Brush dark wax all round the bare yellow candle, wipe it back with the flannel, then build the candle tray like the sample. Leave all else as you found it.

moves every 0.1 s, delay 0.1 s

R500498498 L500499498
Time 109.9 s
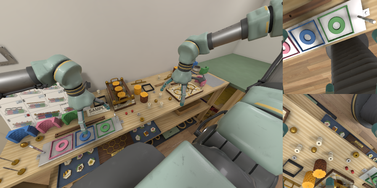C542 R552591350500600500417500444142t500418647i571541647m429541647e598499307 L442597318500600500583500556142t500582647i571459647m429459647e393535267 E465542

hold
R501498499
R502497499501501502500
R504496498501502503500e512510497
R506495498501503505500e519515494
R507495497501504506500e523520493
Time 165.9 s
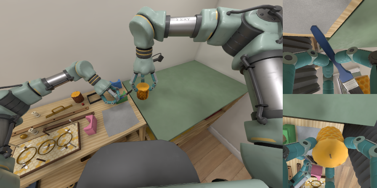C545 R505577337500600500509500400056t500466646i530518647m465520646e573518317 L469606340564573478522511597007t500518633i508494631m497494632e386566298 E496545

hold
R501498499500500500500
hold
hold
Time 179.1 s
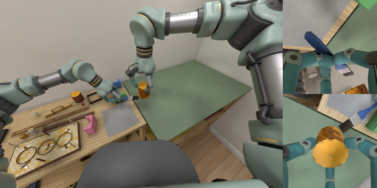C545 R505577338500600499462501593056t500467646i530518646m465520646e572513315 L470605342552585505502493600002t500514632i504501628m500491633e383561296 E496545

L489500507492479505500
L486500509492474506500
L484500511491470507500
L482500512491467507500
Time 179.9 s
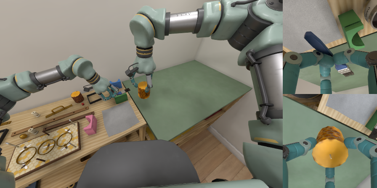C545 R505577338500600499462501593056t500467646i530518646m465520646e572513315 L459607350534592516442507581002t500514632i504501628m500491633e384557296 E496545

L481501512496464504500
L481500512497464503500
L482501512498463502500
L482501512499463501500
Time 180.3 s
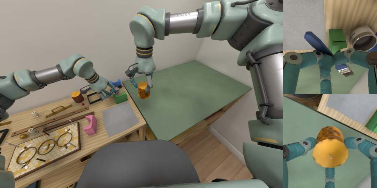C545 R505577338500600499462501593056t500467646i530518646m465520646e572513315 L452608355522595524414507550002t500514632i504501628m500491633e384555297 E496545

L482500513501463501500
L481500513502463500500
L481501513503463500500
L482501512504464499500
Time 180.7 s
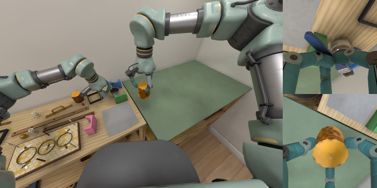C545 R505577338500600499462501593056t500467646i530518646m465520646e572513315 L445608360510595531401507510002t500514632i504501628m500491633e385555297 E496545

L482501512505465498500
L483506511506467498500
L485514510506470498500t500489494
L489523507505477498500
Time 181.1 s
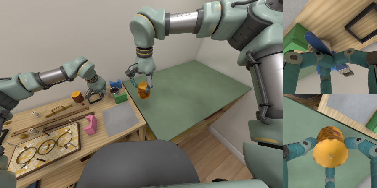C545 R505577338500600499462501593056t500467646i530518646m465520646e572513315 L438611365497592538406510467002t500514632i504501628m500491633e385558298 E496545

L493531504503485499500
L497531502t500489493i491502494m511516487
L500527500
L501518499
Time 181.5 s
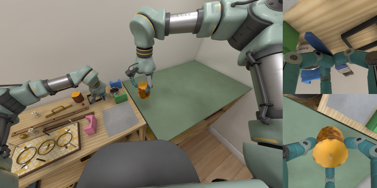C545 R505577338500600499462501593056t500467646i530518646m465520646e572513315 L436620366493592539411512455002t500513633i503501629m500491634e386563298 E496545

hold
hold
hold
hold
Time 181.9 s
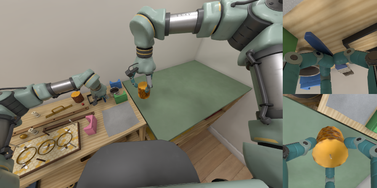C545 R505577337500600499462501593056t500467646i530518646m465520646e572513315 L436624366493592539411512455002t500513633i503501629m500491634e386566298 E496545

L500507499e501501501
L500516499e503509501
L500526499e504515501
L501531499500501501500
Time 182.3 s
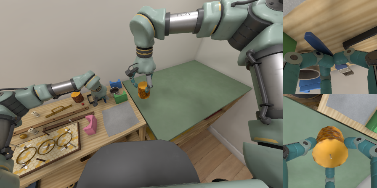C545 R505577338500600499462501593056t500467646i530518646m465520646e572513315 L436627366493592539411512455002t500513633i503501629m500491634e386567298 E496545

L501528499t500488493
L501521499
L500511499
Lm512516486
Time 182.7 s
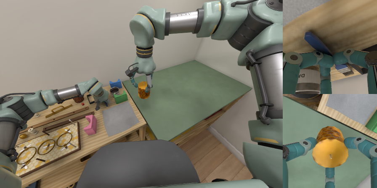C545 R505577338500600499462501593056t500467646i530518646m465520646e572513315 L436636366492592539411511456002t500513633i503501629m500490634e387572298 E496545

hold
hold
Lm512515486
Lt500493495i496499497m507511490
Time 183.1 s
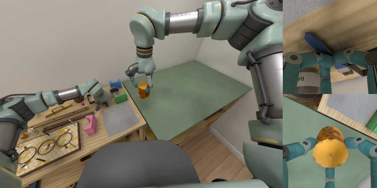C545 R505577338500600499462501593056t500467646i530518646m465520646e572513315 L436637366492592540411511456002t500513633i503501629m500490634e387573298 E496545

Lt500502498i507493501m494504495
Lt500508499i514489503m484498498
Lt500508501i514489505m484498500
Lm488498501
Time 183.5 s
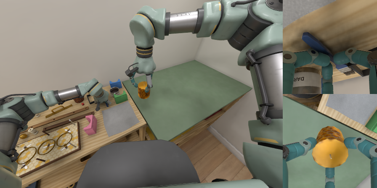C545 R505577338500600499462501593056t500467646i530518646m465520646e572513315 L436637366492592540411511456013t500517632i511494630m491491631e387573298 E496545

Lt500502501i507496503
Li506497502
Li506498502
hold
